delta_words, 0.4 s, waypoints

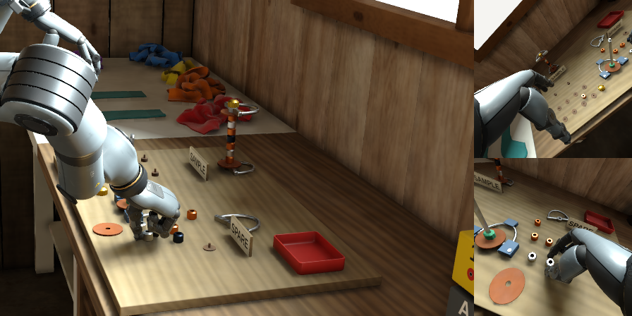R -122 593 1319, -18 94 29, 94 8 32, 8, tips 16 30 124, 25 63 125, 6 45 64, -13 42 57. L -341 389 1656, -1 100 0, -97 -1 -23, 96, tips 17 13 122, 29 -106 123, 6 -107 125, -18 -107 121. Base. Camera 630, 2 32 95, 100 -7 0

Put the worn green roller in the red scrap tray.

R left 1 up 26 away 5 open 7t500495500i500505500m500499507r500498506 L right 0 B500500500
